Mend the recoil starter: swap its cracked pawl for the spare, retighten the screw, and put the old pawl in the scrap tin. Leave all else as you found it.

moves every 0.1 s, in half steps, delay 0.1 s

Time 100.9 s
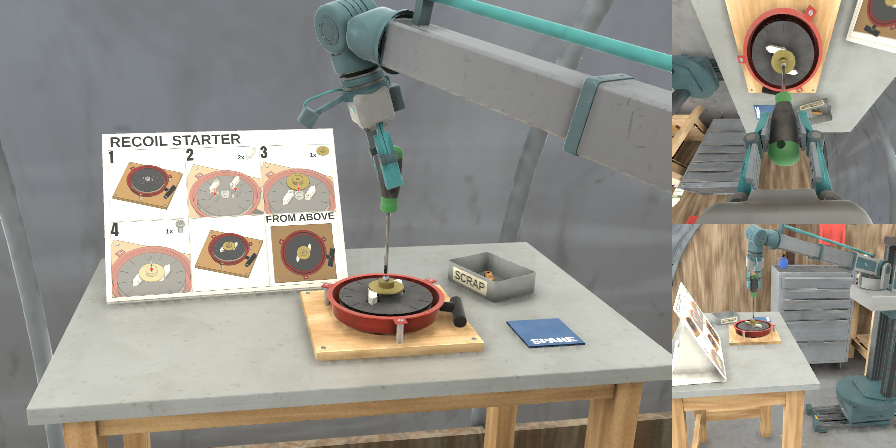C517 R521557508528595512460500592032e522508484

R502498496500334498500
R504500496500332498500
R506498498502332500500
R506500498502332500500
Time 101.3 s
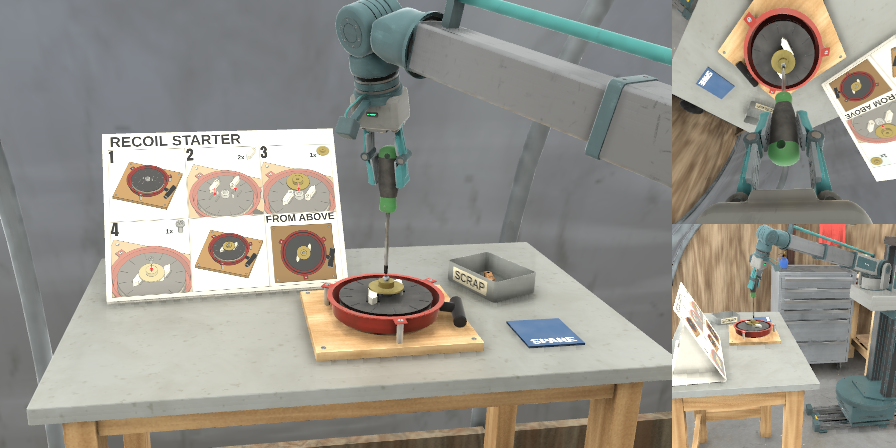C517 R522557508509595529404501528032e533508474

R504498500502332500500
R504498500502332500500
R504498502502332500500
R504498502502332500500
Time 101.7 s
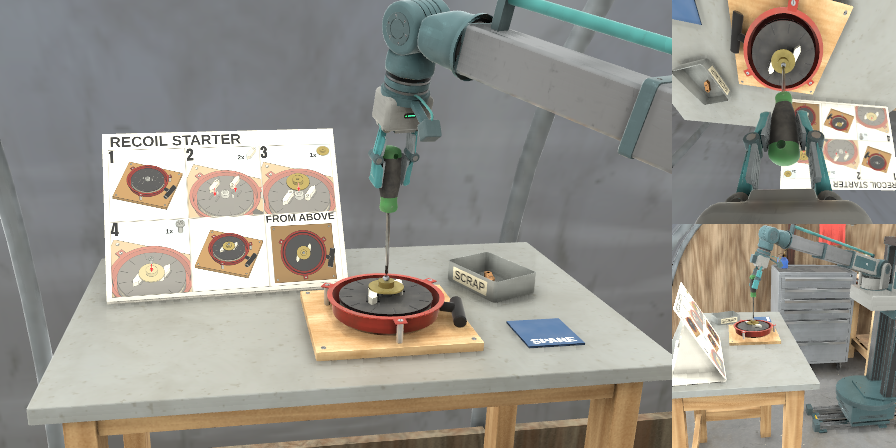C517 R522557508486595527411501453032e544508473

R504498504502332500500
R502498504500332500500
R502500506500332502500
R500500506500330502500
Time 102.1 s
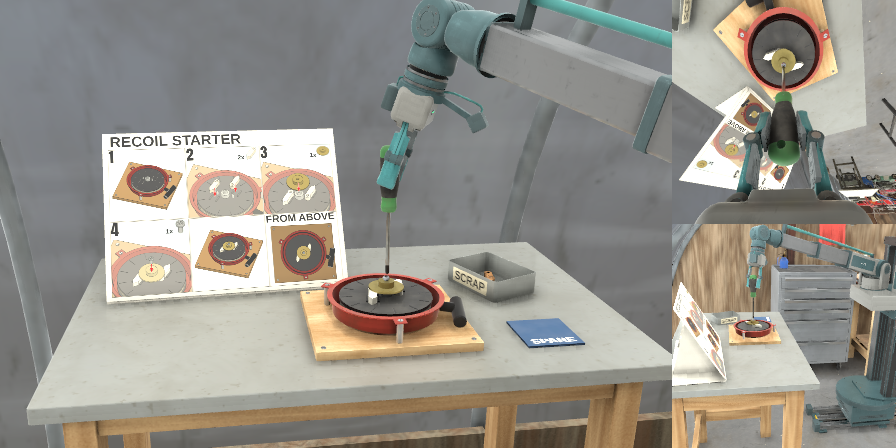C517 R522556508470595504490501401032e554508486

R500500506500330502500
R498498504500330500500
R500498500502332500500
R502500496504336502500
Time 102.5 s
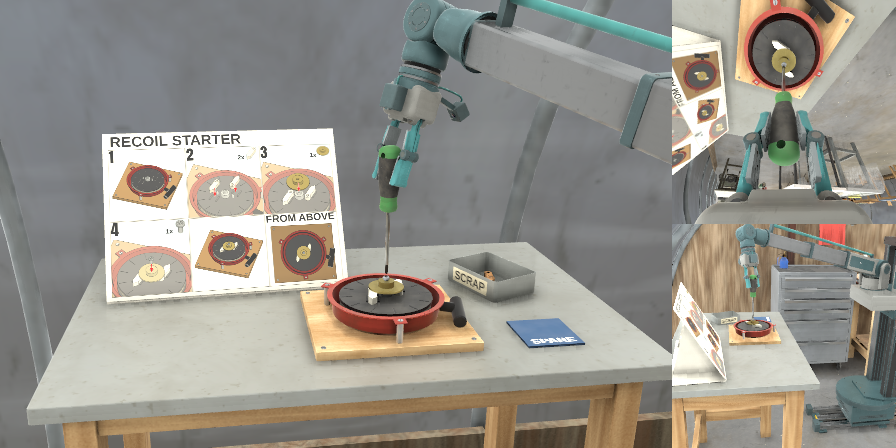C517 R522556509478595479571501429032e549508501

R507502491508354503500
R509502489510380505500
R507502489510420505500
hold
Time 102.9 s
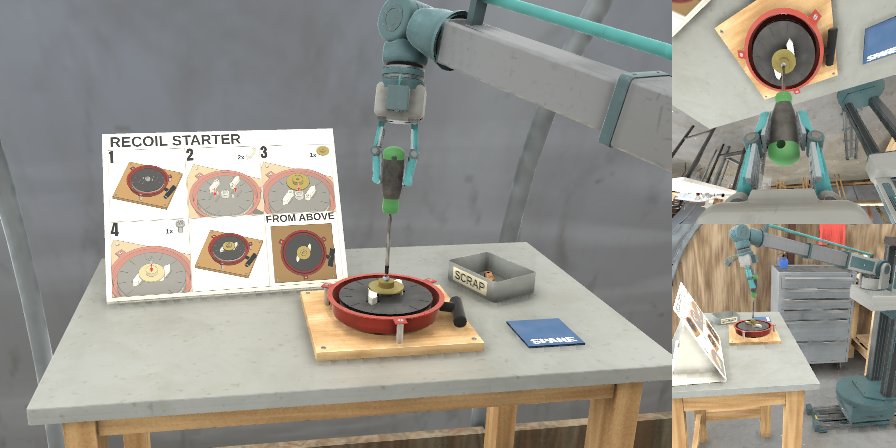C517 R523557508493596473599504490032e542507503

hold
R500500498500494500500
hold
hold
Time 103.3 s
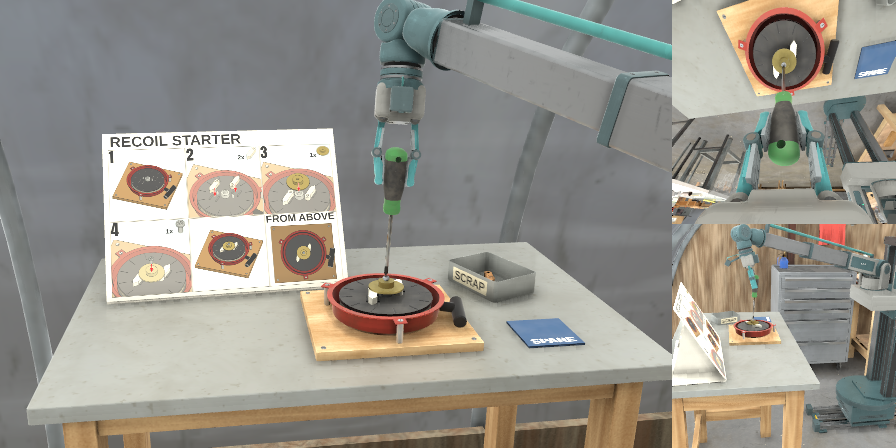C517 R524557507495596474600505498032e541507502

R502502500
R502504500
R502510500
R500514502500504500500
R496512506496526498500
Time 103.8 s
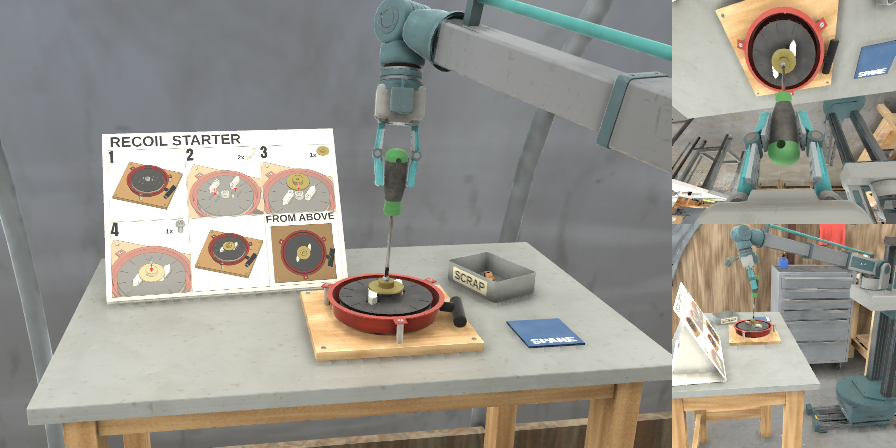C517 R524558507495596474600505498032e541508502

R493508509490556495500
R493506511488596495500
R493508511488630495500
R496508506492652497500
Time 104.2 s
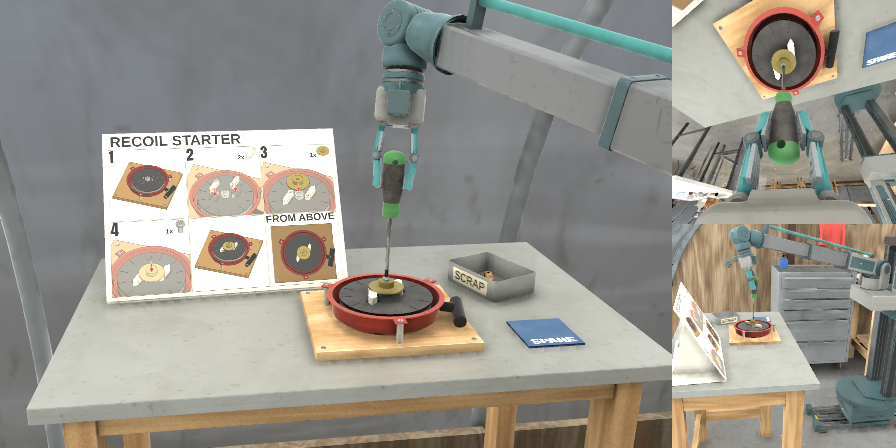C517 R523558508490596472597503477032e543509504

R500508502496664498500
R500508498498668498500
R500508498498670500500
R500508498500670500500
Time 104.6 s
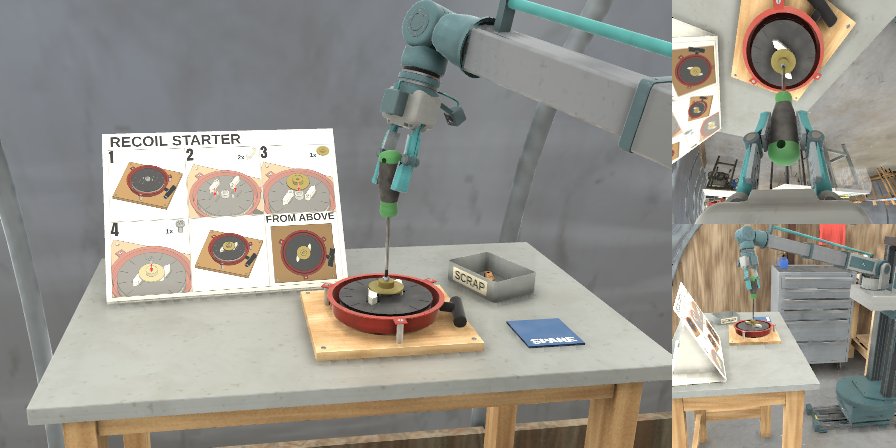C517 R523558508471595488541501409032e553510493

R500508498500670500500
R498508498500670500500
R498508498498668500500
R498508498498668500500
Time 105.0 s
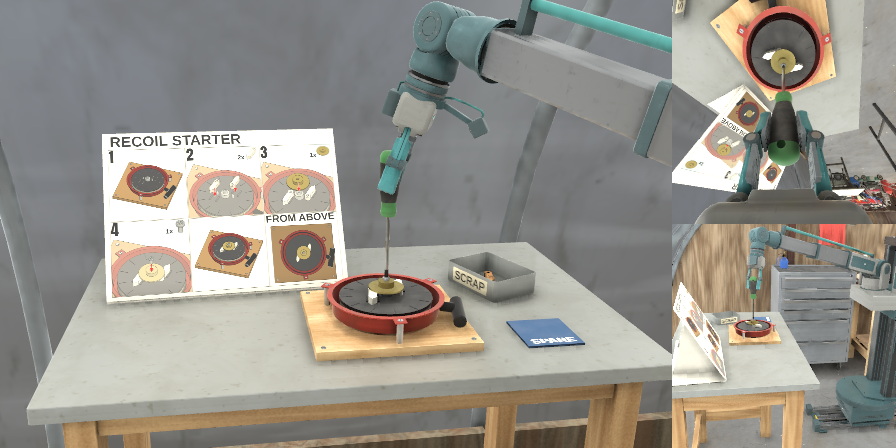C517 R522558508473595515455501411032e552510479

R496508498498668500500
R496508500500670500500
R496508500500670500500
R496508502498670500500
